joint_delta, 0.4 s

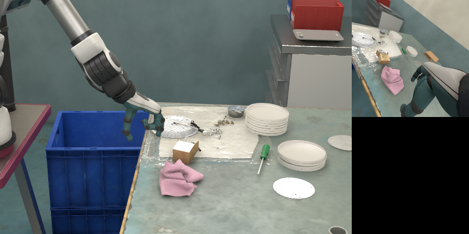R joints 25 13 7 131 71 24 -107, 737 -163 193, 0 -1 -100, 91 42 -1, 43, tips 16 6 122, 15 86 121, 6 43 74, -10 40 66. Camera 893 -1575 869, -5 91 -40, 100 6 2

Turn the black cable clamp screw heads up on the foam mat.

R452577544438456531455489t500508486i500493486m500500500r500500500
